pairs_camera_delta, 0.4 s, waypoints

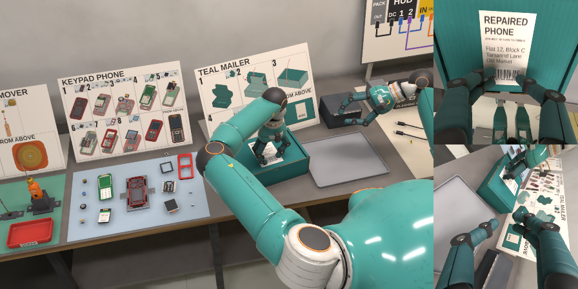R 406 -91 1366, -79 39 47, -54 -81 -23, 22, tips 0 -20 145, 12 19 147, -12 19 147. L 173 38 1391, 5 70 71, 94 -27 21, 34, tips 0 26 145, 12 -25 146, -12 -25 146. Base. Camera 1096, -6 -72 -69

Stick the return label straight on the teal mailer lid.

R: position x=+0 y=+0 z=+1 rotation rx=-0.1 ry=+0.0 rz=+0.0 grip=+27 thumb thumb_x=+0 thumb_y=-16 thumb_z=+0 index index_x=+0 index_y=+17 index_z=+0 middle middle_x=+0 middle_y=+17 middle_z=+0 | L: position x=-2 y=-7 z=-7 rotation rx=-0.3 ry=+0.0 rz=+0.0 grip=+29 thumb thumb_x=+0 thumb_y=+17 thumb_z=+0 index index_x=+0 index_y=-16 index_z=+0 middle middle_x=+0 middle_y=-16 middle_z=+0
